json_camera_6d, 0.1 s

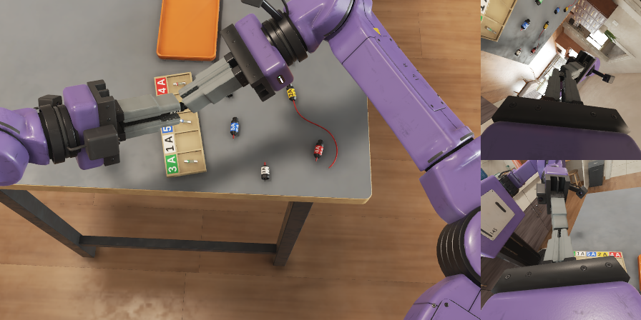R -61 -81 676, -84 52 14, -41 -79 46, 4. L -93 -64 674, 89 -24 40, 8 -77 -64, 11. Camera 769, 0 -36 -93
{"right": {"position": [-0.061, -0.081, 0.676], "rotation": [-0.347, -0.334, -0.876, -0.409, -0.787, 0.462], "gripper": 0.004}, "left": {"position": [-0.093, -0.064, 0.674], "rotation": [-0.454, -0.598, 0.661, 0.080, -0.766, -0.638], "gripper": 0.011}}

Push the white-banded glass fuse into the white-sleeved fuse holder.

{"right": {"position": [-0.056, -0.081, 0.679], "rotation": [-0.340, -0.341, -0.877, -0.416, -0.781, 0.465], "gripper": 0.019}, "left": {"position": [-0.087, -0.065, 0.675], "rotation": [-0.451, -0.598, 0.662, 0.079, -0.766, -0.638], "gripper": 0.000}}
